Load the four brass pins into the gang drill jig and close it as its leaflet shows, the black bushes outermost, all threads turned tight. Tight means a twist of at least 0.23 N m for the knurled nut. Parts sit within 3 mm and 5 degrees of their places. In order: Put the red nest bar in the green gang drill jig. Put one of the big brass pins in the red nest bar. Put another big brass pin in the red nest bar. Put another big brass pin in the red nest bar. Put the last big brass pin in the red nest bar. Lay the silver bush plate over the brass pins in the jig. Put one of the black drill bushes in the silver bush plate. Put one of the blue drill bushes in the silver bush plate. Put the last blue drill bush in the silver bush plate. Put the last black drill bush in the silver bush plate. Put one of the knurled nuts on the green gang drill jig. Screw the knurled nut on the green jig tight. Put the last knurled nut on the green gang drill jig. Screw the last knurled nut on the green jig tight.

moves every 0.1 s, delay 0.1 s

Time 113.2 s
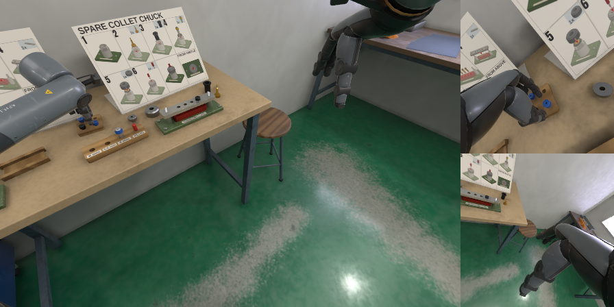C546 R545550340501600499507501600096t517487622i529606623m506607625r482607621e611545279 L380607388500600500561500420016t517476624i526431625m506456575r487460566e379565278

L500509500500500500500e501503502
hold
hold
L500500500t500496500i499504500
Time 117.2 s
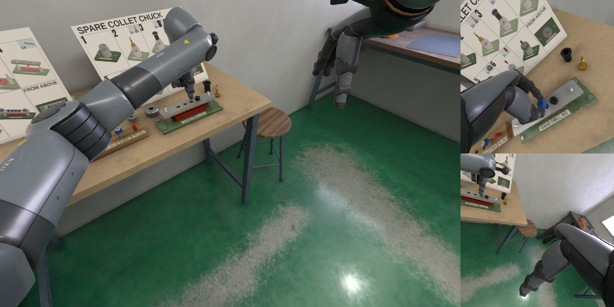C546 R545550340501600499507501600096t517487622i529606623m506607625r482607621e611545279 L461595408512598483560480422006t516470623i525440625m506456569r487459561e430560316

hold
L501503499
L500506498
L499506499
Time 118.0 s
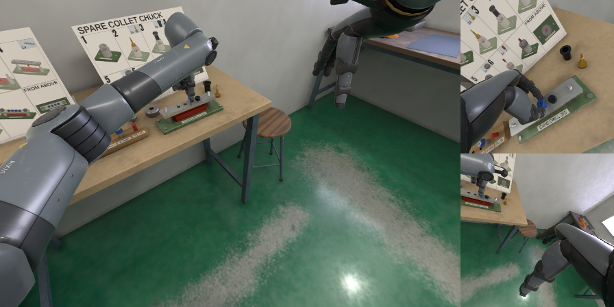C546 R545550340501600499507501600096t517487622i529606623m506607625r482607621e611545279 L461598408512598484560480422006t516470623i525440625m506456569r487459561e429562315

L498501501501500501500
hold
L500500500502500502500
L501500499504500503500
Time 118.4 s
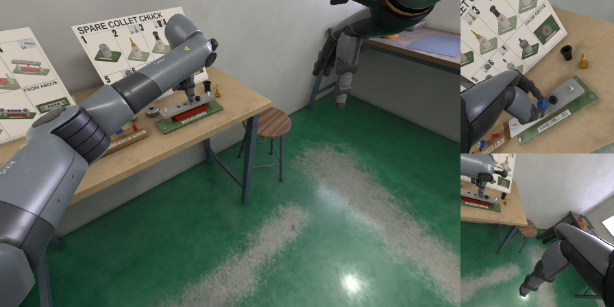C546 R545550340501600499507501600096t517487622i529606623m506607625r482607621e611545279 L461598408511598485560482422006t516470623i525440625m506456569r487459561e428562315

L501501498507500505500
L502502497509500507500
L503502495510500508500e488504497
L503501496506500505500
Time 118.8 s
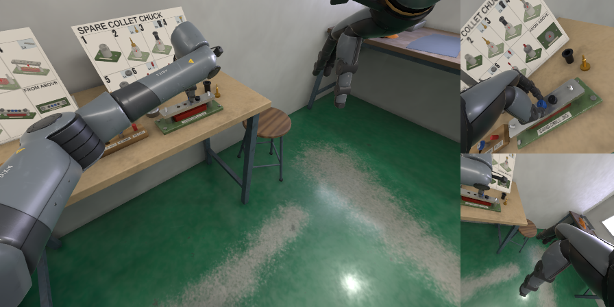C546 R545550340501600499507501600096t517487622i529606623m506607625r482607621e611545279 L462598407500600498561498421006t516470623i525440625m506456569r487459561e424565314

hold
L500500500
hold
hold
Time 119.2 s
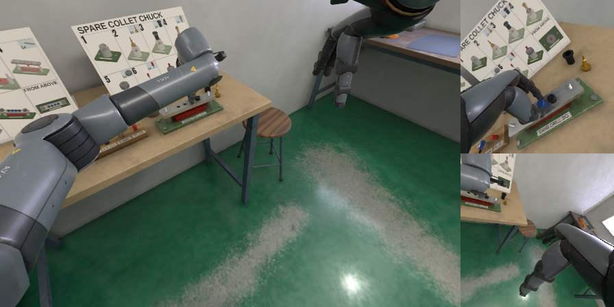C546 R545550340501600499507501600096t517487622i529606623m506607625r482607621e611545279 L462599407499600500561500421006t516470623i525440625m506456569r487459561e423565314

L500500500
L500501500t501497500i500503499
Lt500499500i500501500
Lt500501500i500499500
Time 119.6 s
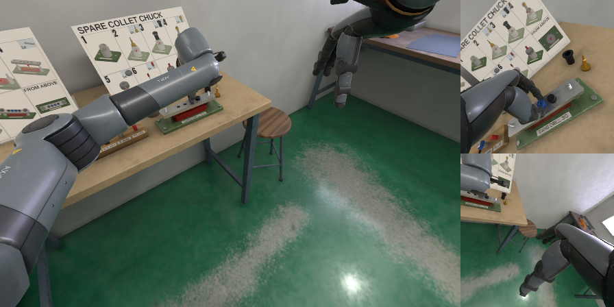C546 R545550340501600499507501600096t517487622i529606623m506607625r482607621e611545279 L462599407499600500561500421006t516471624i525440625m506456569r487459561e423565314

Lt500501500i500499500
Lt500502500i500498500
Lt500503500i500497500
Lt500505500i500494500m500500501r500500501
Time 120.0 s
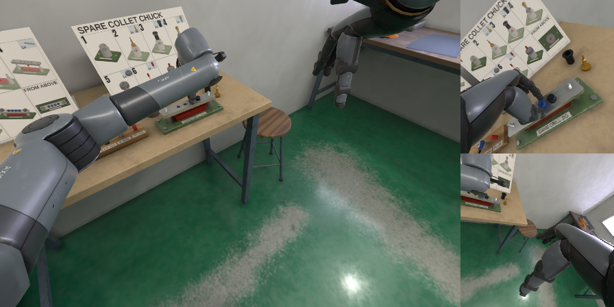C546 R545550340501600499507501600096t517487622i529606623m506607625r482607621e611545279 L462599407499600500561500421009t516472624i525438626m506456569r487459561e423565314

Lt500502500m500500503r500501503
Lm500500504r500501504
Lm500500504r500500504
Lm500500503
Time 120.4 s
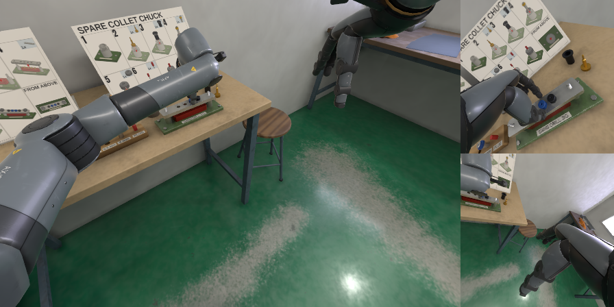C546 R545550340501600499507501600096t517487622i529606623m506607625r482607621e611545279 L462599407499600500561500421014t516475624i525432626m506456572r487460564e423565314

Li500500499
Lr500500501
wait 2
L499488499501501500500t500502500i500498500
L495477498501502500500
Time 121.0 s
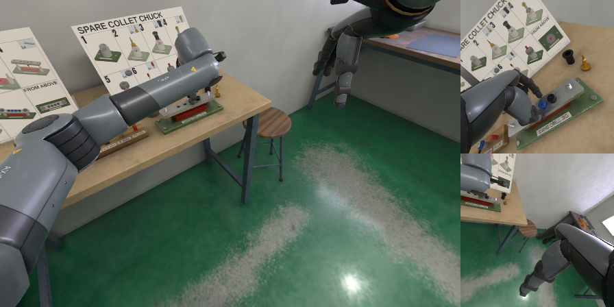C546 R545550340501600499507501600096t517487622i529606623m506607625r482607621e611545279 L462599407499600500561500421014t516475624i525432625m506456575r487459567e423565314

L479478496500503500500
L462487493499503500500
L451494491500503500500
L448498491500503500500e461499481
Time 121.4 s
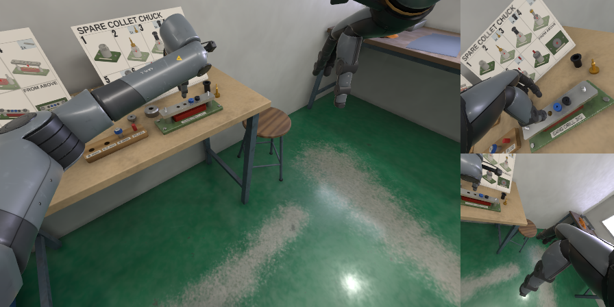C546 R545550340500600499507501600096t517487622i529606623m506607625r482607621e611545279 L453591405499600500558501418017t516477624i526431625m506456575r487459567e415563311

L448500491500503500500e463498479
L449499491500503500500e466497478
L449499491500504500500
L448499491500504500500
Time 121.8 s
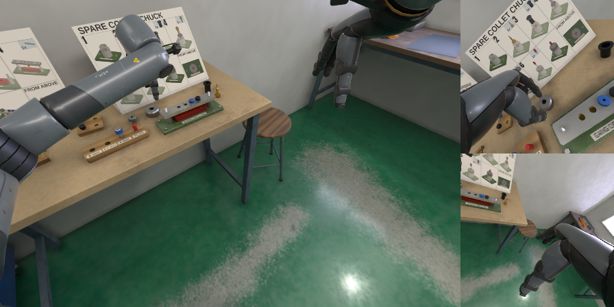C546 R545551340501600499507501600096t517487622i529606623m506607625r482607621e611545279 L428591401499600501553501415017t516477624i526431625m506456575r487459567e396562300

L448500491500503500500
L449500491500503500500
L450499491500503500500
L449499491500503500500
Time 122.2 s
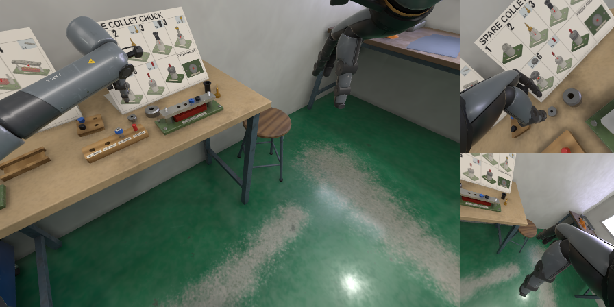C546 R545551340501600499507501600096t517487622i529606623m506607625r482607621e611545279 L408591398499600501549501413017t516477624i526431625m506456575r487459567e388562292

L449499491500503500500e484491480
L448499491500503500500e486490481
L448500491500503500500e488490483
L450502491500503500500
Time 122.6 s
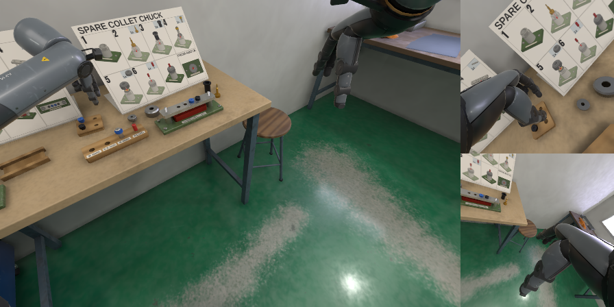C546 R545550340501600499507501600096t517487622i529606623m506607625r482607621e611545279 L386590394500600500545500411017t516477624i526431625m506456575r487459567e381558283

L455512492500504500500
L463523494500504500500
L478528496500503500500
L490525498
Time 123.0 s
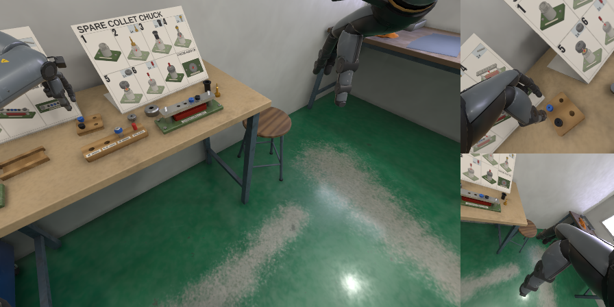C546 R545550340501600499507501600096t517487622i529606623m506607625r482607621e611545279 L366595391500600500540500408017t516477624i526431625m506456575r487459567e378556277

L498515500
hold
hold
hold
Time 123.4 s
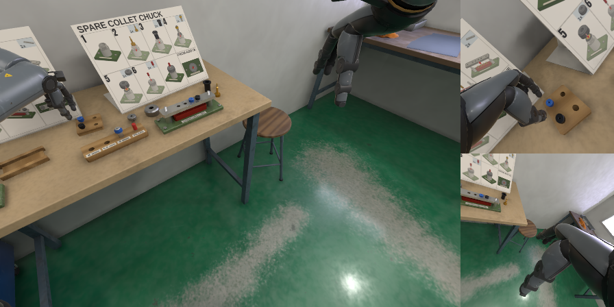C546 R545550340501600499507501600096t517487622i529606623m506607625r482607621e611545279 L364602390500600500539500408017t516477624i526431625m506456575r487459567e377559276

L503509504500501500500
L505518508
L504521507
L502517504
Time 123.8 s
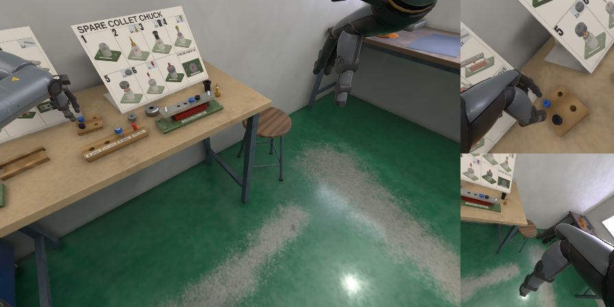C546 R545550340501600499507501600096t517487622i529606623m506607625r482607621e611545279 L365607392500600500538500407017t516477624i526431625m506456575r487459567e379562279

L500510501
hold
hold
Lt501496500i500502500
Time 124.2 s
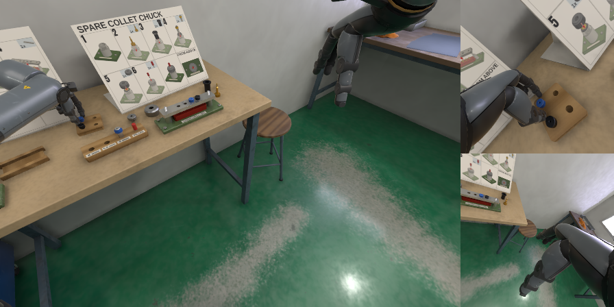C546 R545550340501600499507501600096t517487622i529606623m506607625r482607621e611545279 L365611393500600500538500407017t516477624i526431625m506456575r487459567e379563279

Lt501494500i500504500
hold
Lt500495500i500504500
Lt500496500i500504500
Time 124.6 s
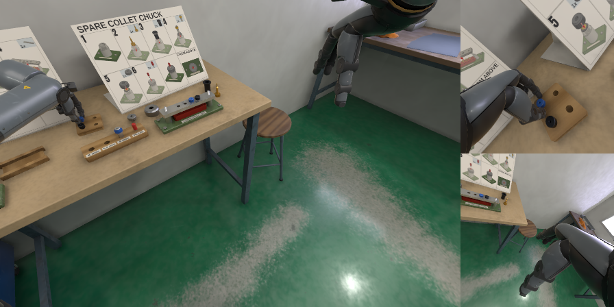C546 R545550340501600499507501600096t517487622i529606623m506607625r482607621e611545279 L365611393500600500538500407010t517471624i525434625m506456575r487459567e379563279

Lt500496500i500504500
Lt500495500i500504500
Lt500498499i500501499
Lt501495498i500504498m500500498r500500498
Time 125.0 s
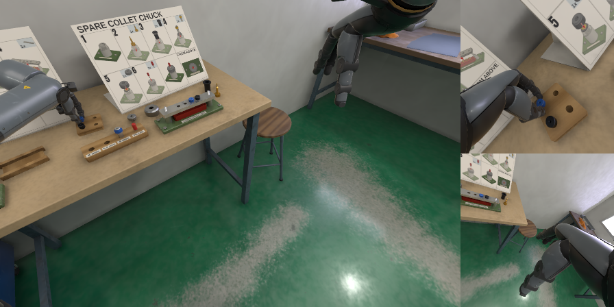C546 R545550340501600499507501600096t517487622i529606623m506607625r482607621e611545279 L365611393500600500538500407005t517468624i525437625m506456575r487459567e379563279

Lm500500497r500500497
Li500505499
Lm500500497r500500497
Lm500500497r500500497
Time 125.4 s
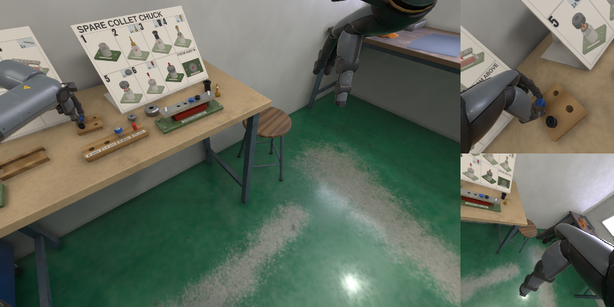C546 R545550340501600499507501600096t517487622i529606623m506607625r482607621e611545279 L365611393500600500538500407004t517467623i525437624m506456572r487459564e379563279

Lm500500497
Lm500500497r500499498
L500497500
L501486500500499500500
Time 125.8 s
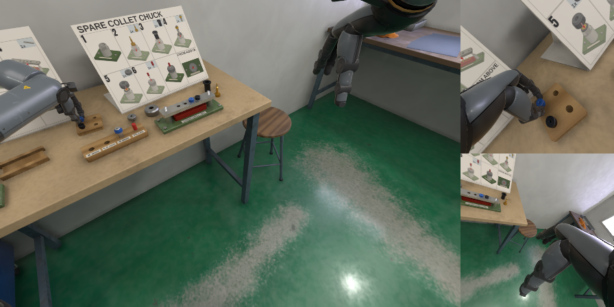C546 R545550340501600499507501600096t517487622i529606623m506607625r482607621e611545279 L365611393500600500538500407004t517468623i525437624m506456568r487459561e379563279

L502472500499498500500
L510460500498497499500
L521455502497496499500
L535462504496495499500
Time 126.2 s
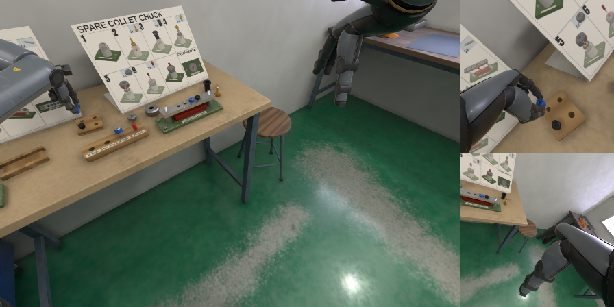C546 R545550340501600499507501600096t517487622i529606623m506607625r482607621e611545279 L368598393501600498541498409004t517468623i525437624m506456567r487458560e380560280

L546475506496495498500e511492516
L552488507497496498500
L555496507497497499500
L555500507497497499500
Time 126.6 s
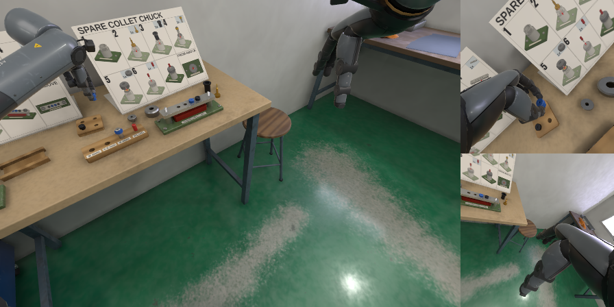C546 R545550340501600499507501600096t517487622i529606623m506607625r482607621e611545279 L388589395503600494547493412004t517468623i525437624m506456567r487458560e384557287

L555500508497496499500
L556501507497496498500
L555500507498497498500
L556500507498497499500e526500522
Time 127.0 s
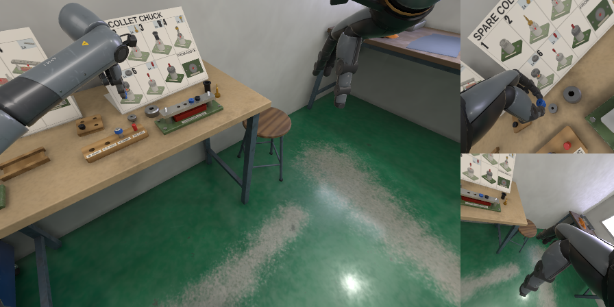C546 R545550340501600499507501600096t517487622i529606623m506607625r482607621e611545279 L416589399506599490552488415004t517468623i525437624m506456567r487458560e395560299

L556500507497497499500e530498523
L555500507497496498500e533500522
L556500507498496498500e535499521
L555502507498497498500
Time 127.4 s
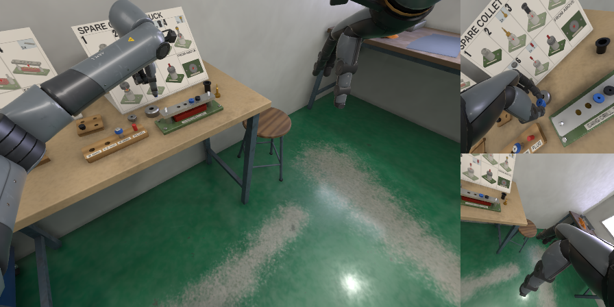C546 R545551340501600499507501600096t517487622i529606623m506607625r482607621e611545279 L440589402509599486557484419004t517468623i525437624m506456567r487458560e409560308

L551505507498497498500
L535513504498497499500
L518519502499498499500
L506514501
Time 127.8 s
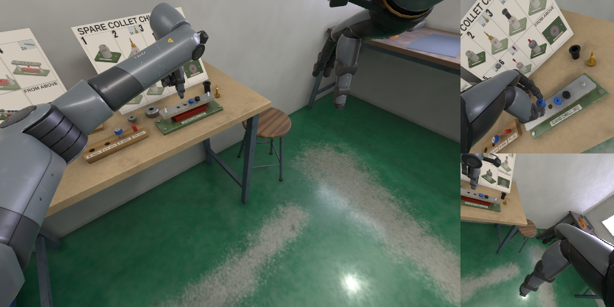C546 R545551340501600499507501600096t517487622i529606623m506607625r482607621e611545279 L455593403510598484559481422004t517468623i525437624m506456567r487458560e419560313

L500504500
hold
hold
L500503498501499500500
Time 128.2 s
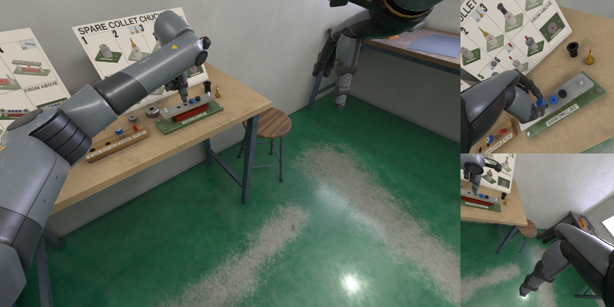C546 R545551340501600499507501600096t517487622i529606623m506607625r482607621e611545279 L456595404511598484559480422004t517468623i525437624m506456567r487458560e421562313

L500506497503499501500
L500506497
L500504498
L500502500
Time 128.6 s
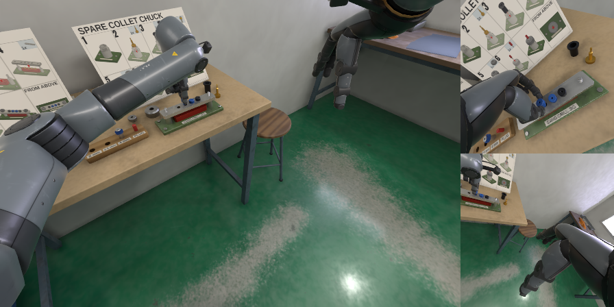C546 R545551340501600499507501600096t517487622i529606623m506607625r482607621e611545279 L457598403511599487560483422004t517468623i525437624m506456567r487458560e419564312

L500502500
L500501501
L499501501
L499501501501500500500
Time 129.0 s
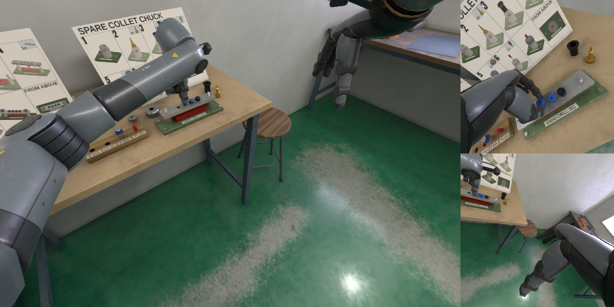C546 R545551340501600499507501600096t517487622i529606623m506607625r482607621e611545279 L456598403511599487560483422004t517467623i525437624m506456567r487458560e419564312

L499501501502500501500
L500501499504500503500
L501501498506500505500
L502502496509500507500
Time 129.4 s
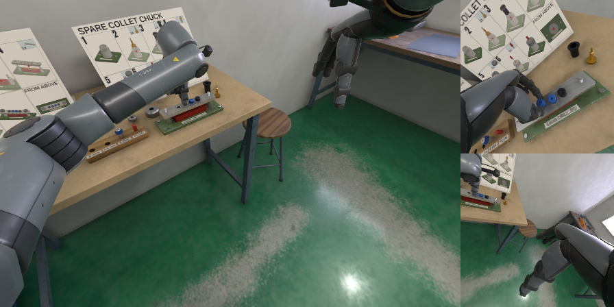C546 R545551340501600499507501600096t517487622i529606623m506607625r482607621e611545279 L456599403508599491561488421004t517468623i525438624m506456567r487458560e418565312

L503501495510500508500
L502501496507500505500e493500498
hold
hold
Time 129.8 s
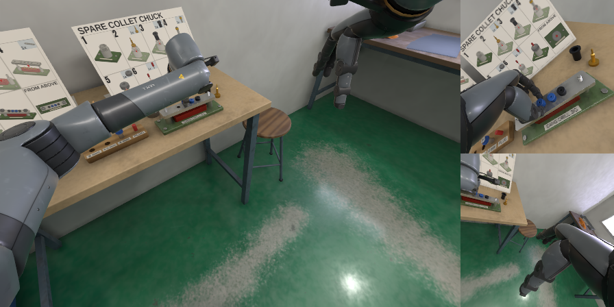C546 R545551340501600499507501600096t517487622i529606623m506607625r482607621e611545279 L457599402499600503561503421004t517468623i525437625m506456567r487458560e415566310

L501500500499500500500
hold
hold
hold
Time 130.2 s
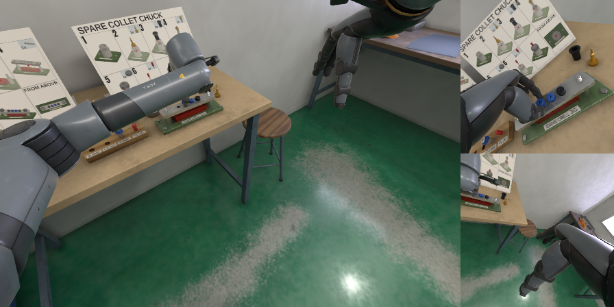C546 R545550340501600499507501600096t517487622i529606623m506607625r482607621e611545279 L457599402499600502561502421004t517467623i525437625m506456567r487458560e415565310

L499500499t501497500i500504499r500500499
Lt500499500i500501500r500500499
L500500499t500501500i500499500r500500501
Lt500501500i500499500r500500501
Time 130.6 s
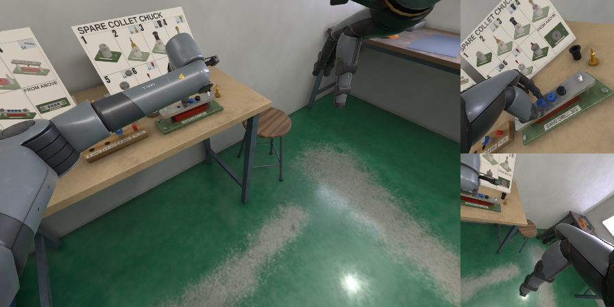C546 R545550340501600499507501600096t517487622i529606623m506607625r482607621e611545279 L457599402499600502561502421005t517468623i525437625m506456567r487458560e415566310

Lt500502500i500498500
Lt500503500i500498500
Li500497500
hold
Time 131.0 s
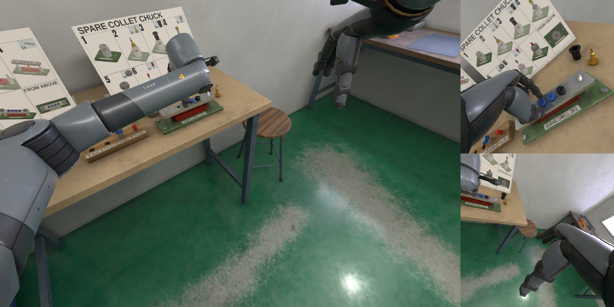C546 R545550340501600499507501600096t517487622i529606623m506607625r482607621e611545279 L457599402499600502561502421010t517471623i525433625m506456567r487458561e415566310

Lt500503500i500499500m500500503r500501502
Lt500503500m500500505r500501504
Lm500500506r500501504
Lr500500504
Lt500501500m500500503r500500502
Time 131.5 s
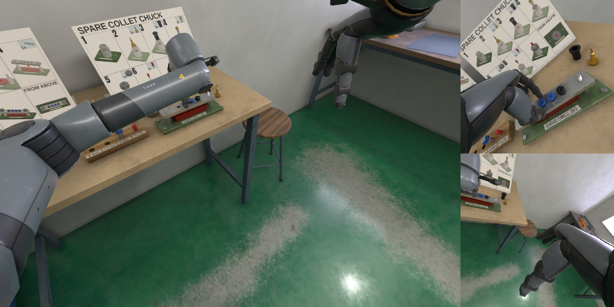C546 R545550340501600499507501600096t517487622i529606623m506607625r482607621e611545279 L457599402499600502561502421013t517474623i525433625m506456573r487460565e415566310

hold
Lr500500501
L500498500t500502500i500498500
L499488500
L495478498
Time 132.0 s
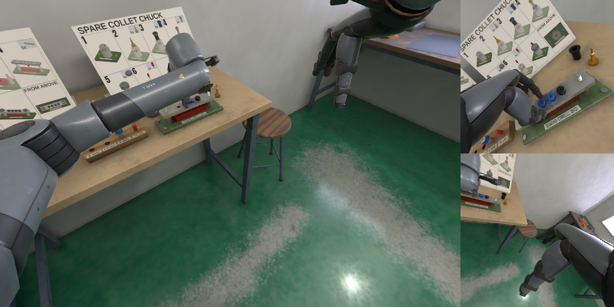C546 R545550340501600499507501600096t517487622i529606623m506607625r482607621e611545279 L457599402499600502561502421014t517475623i525432625m506456575r487459567e415565310

L479479494
L462486490
L451493487
L448498487e463498476
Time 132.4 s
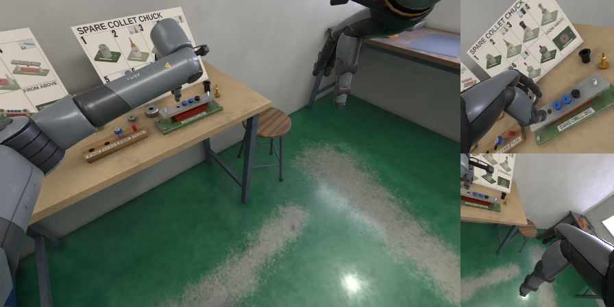C546 R545550340500600499507501600096t517487622i529606623m506607625r482607621e611545279 L445591399499600502561503421016t517476623i526431625m506456575r487459567e404563305

L449500487e465495475
L450500487
L450499487499500500500
L449499487
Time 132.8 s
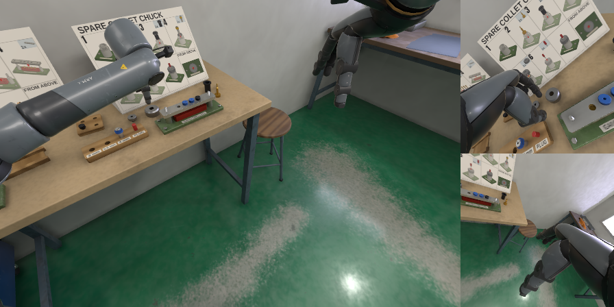C546 R545550340501600499507501600096t517487622i529606623m506607625r482607621e611545279 L426590394499600502561502421016t517476623i526431625m506456575r487459567e393562297

L449500486
L449500486
L449499487e480486471
L450499487
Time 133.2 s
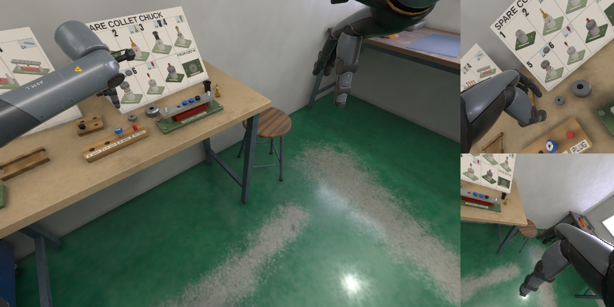C546 R545550340501600499507501600096t517487622i529606623m506607625r482607621e611545279 L401591388499600501561502421016t517476623i526431625m506456575r487459567e380557281

L450500487499500500500
L450502488
L455512489
L462524490
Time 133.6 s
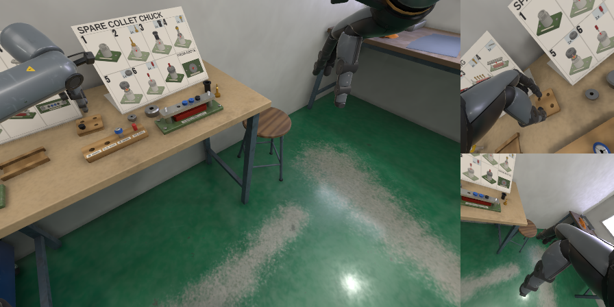C546 R545550340501600499507501600096t517487622i529606623m506607625r482607621e611545279 L381591383500600501561501421016t516476623i526431625m506456575r487459567e376553274

L477528494
L491525498
L498515500
hold
